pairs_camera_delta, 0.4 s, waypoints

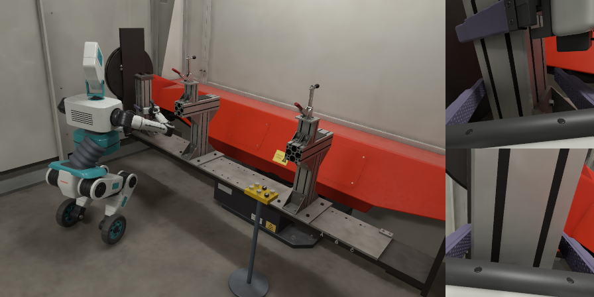R -647 -352 2702, -59 -36 72, 80 -19 57, 128. L -637 -244 2688, 26 -40 88, 96 17 -21, 128. Base. Camera 1043, 7 -91 -41

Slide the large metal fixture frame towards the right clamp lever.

R: position x=+42 y=-7 z=+17 rotation rx=+0.0 ry=+4.3 rz=+2.6 | L: position x=+28 y=+2 z=-8 rotation rx=-0.4 ry=+4.6 rz=+2.0 | base forward=+0 left=+0 turn_left=+0.0
